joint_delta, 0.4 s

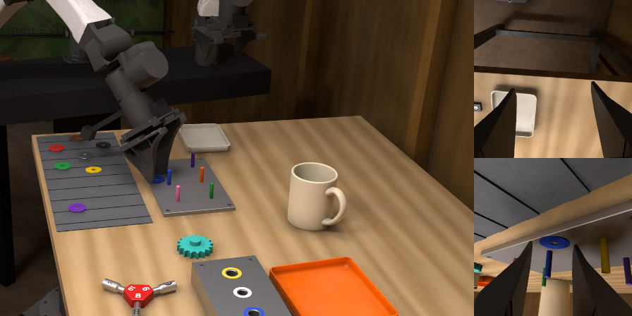R joints 24 49 71 22 84 -10, 581 -55 842, 51 35 -79, -58 81 -2, 41. L joints 18 7 100 73 90 18, 308 207 963, 0 1 -100, -1 100 1, 75. Camera 1799 -567 1493, -79 44 -42, 46 89 7

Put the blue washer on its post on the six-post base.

R498502497503492502490
